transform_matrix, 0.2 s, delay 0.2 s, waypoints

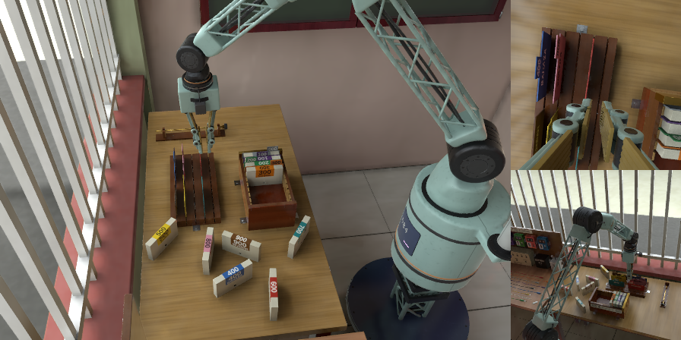R 784 -279 173, -3 1 -100, -100 0 3, 14. Base. Camera 798 876 1156, -12 -71 -69, -99 14 2
matrix: 0.005 -1.000 -0.026 0.784 -1.000 -0.005 0.008 -0.279 -0.009 0.026 -1.000 0.173; gripper: 0.014
base: 0.000 0.000 0.000

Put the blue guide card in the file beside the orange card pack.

matrix: 0.003 -1.000 0.002 0.870 -1.000 -0.003 0.000 -0.311 0.000 -0.002 -1.000 0.153
